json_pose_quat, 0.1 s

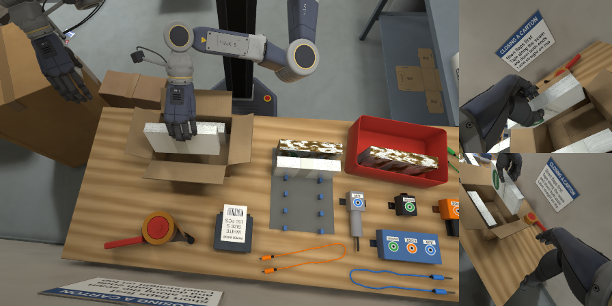R 404 -416 326, 0 0 -100, 90 43 0, 96, tips 15 -12 123, 21 106 124, 4 106 125, -13 107 122, -28 104 102. L 532 -122 291, 17 -1 -98, -98 3 -17, 25, tips 15 -26 124, 21 -66 125, 4 -67 125, -12 -66 121, -28 -64 109. Base. Camera 811 64 926, -32 -7 -94, -6 100 -5
{"right": {"position": [0.404, -0.416, 0.326], "rotation": [0.001, -0.536, -0.844, 0.001], "gripper": 0.096, "thumb": [0.015, -0.012, 0.123], "index": [0.021, 0.106, 0.124], "middle": [0.004, 0.106, 0.125], "ring": [-0.013, 0.107, 0.122], "little": [-0.028, 0.104, 0.102]}, "left": {"position": [0.532, -0.122, 0.291], "rotation": [0.059, -0.693, 0.715, -0.064], "gripper": 0.025, "thumb": [0.015, -0.026, 0.124], "index": [0.021, -0.066, 0.125], "middle": [0.004, -0.067, 0.125], "ring": [-0.012, -0.066, 0.121], "little": [-0.028, -0.064, 0.109]}, "base": [0.000, 0.000, 0.000]}

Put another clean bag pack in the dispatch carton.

{"left": {"position": [0.532, -0.121, 0.282], "gripper": 0.011, "thumb": [0.016, -0.041, 0.120], "index": [0.021, -0.058, 0.123], "middle": [0.004, -0.063, 0.124], "ring": [-0.013, -0.064, 0.121]}}
